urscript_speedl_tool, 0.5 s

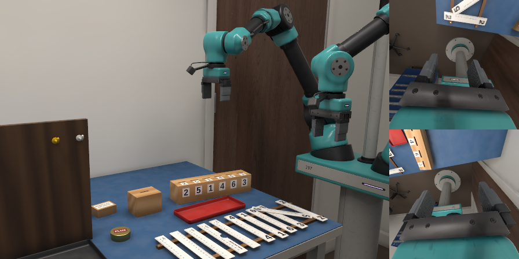R 78 125 1313, 0 100 0, -59 0 81, 94. L 381 198 998, 0 100 0, -54 0 84, 64. Camera 434, 0 19 98, 100 -1 0

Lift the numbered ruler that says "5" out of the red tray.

speedl(in_tool([0.000, 0.000, 0.000, 0.00, 0.00, 0.00]), a=5) # right
rq_move(0) # right
speedl(in_tool([0.083, 0.029, 0.140, 0.04, 0.01, 0.68]), a=5) # left
rq_move(158) # left
